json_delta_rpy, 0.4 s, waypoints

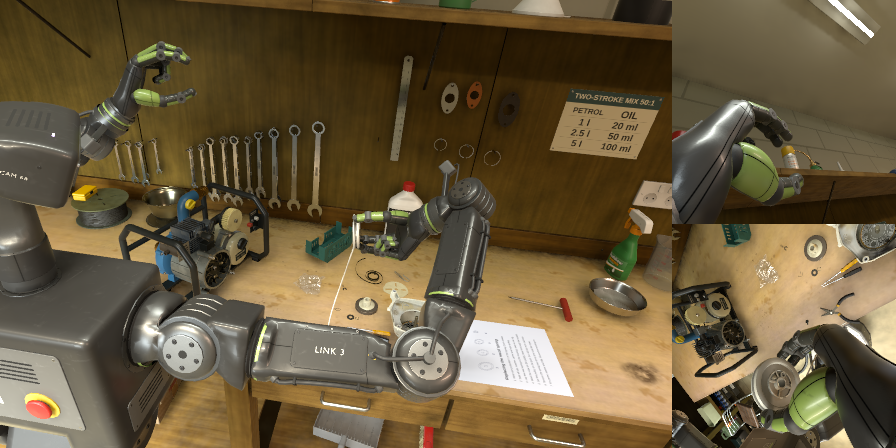R 344 -425 352, -5 99 -12, 38 -10 -92, 61, tips 15 6 124, 24 82 125, 6 83 125, -10 43 56, -22 41 51. L 389 -69 610, 38 -92 8, 0 -9 -100, 41, tips 15 -19 124, 24 -75 125, 7 -75 125, -10 -40 66, -21 -39 60. Camera -355 -447 770, 86 9 -50, 14 -99 7

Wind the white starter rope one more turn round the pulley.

{"right": {"position": {"x": 18.8, "y": 63.2, "z": 49.1}, "rotation": {"roll": 2.3, "pitch": -2.8, "yaw": 2.9}, "grip": 0.49, "thumb": {"thumb_x": 1.1, "thumb_y": 21.9, "thumb_z": -2.0}, "index": {"index_x": -1.2, "index_y": -9.2, "index_z": -0.8}, "middle": {"middle_x": 0.0, "middle_y": -10.8, "middle_z": -2.0}, "ring": {"ring_x": -0.3, "ring_y": -0.6, "ring_z": 0.3}, "little": {"little_x": 0.3, "little_y": 0.0, "little_z": -0.1}}, "left": {"position": {"x": 17.8, "y": -1.6, "z": -16.5}, "rotation": {"roll": -2.6, "pitch": 15.6, "yaw": -6.6}, "thumb": {"thumb_x": 0.1, "thumb_y": 0.3, "thumb_z": 0.0}, "index": {"index_x": 0.0, "index_y": -0.5, "index_z": -0.3}, "middle": {"middle_x": 0.0, "middle_y": -0.2, "middle_z": 0.0}, "ring": {"ring_x": -0.1, "ring_y": -0.1, "ring_z": -0.7}, "little": {"little_x": 0.3, "little_y": 0.0, "little_z": 0.1}}}
